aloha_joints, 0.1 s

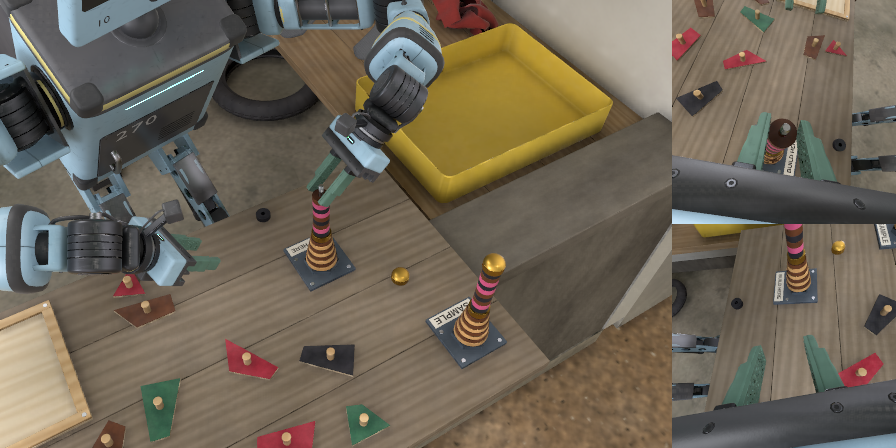R joints 143 56 -105 108 -45 57 -50, 487 -148 187, 0 70 -71, 100 0 0, 41. L joints 135 38 -94 89 136 -67 125, 531 68 211, -13 -68 -72, -98 19 0, 28. Torso joints 356. Base. Camera 1081 -413 1033, -46 43 -78, 67 74 1
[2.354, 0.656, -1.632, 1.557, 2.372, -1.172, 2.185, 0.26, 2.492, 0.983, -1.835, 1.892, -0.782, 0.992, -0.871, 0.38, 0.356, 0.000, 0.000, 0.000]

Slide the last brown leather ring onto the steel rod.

[2.352, 0.654, -1.638, 1.557, 2.370, -1.172, 2.184, 0.18, 2.493, 0.982, -1.834, 1.890, -0.781, 0.994, -0.871, 0.38, 0.356, 0.000, 0.000, 0.000]
